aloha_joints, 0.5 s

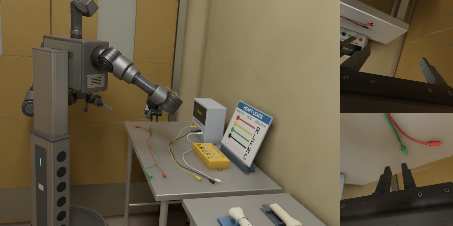R joints 36 54 -56 121 -48 -42 90, 488 -239 81, 53 32 -79, -52 86 0, 24. L joints -24 7 -27 136 1 -50 -1, 370 69 109, 76 -44 -48, 45 89 -9, 110. Torso joints 846. Base. Camera -1125 -1531 688, 78 57 -26, 60 -79 9
[-0.419, 0.120, -0.476, 2.369, 0.013, -0.871, -0.009, 1.00, 0.620, 0.935, -0.981, 2.119, -0.836, -0.731, 1.564, 0.22, 0.846, 0.000, 0.000, 0.000]

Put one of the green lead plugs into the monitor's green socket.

[-0.420, 0.119, -0.476, 2.369, 0.013, -0.871, -0.009, 1.00, 0.590, 0.929, -0.989, 2.069, -0.784, -0.592, 1.345, 0.22, 0.846, 0.000, 0.000, 0.000]
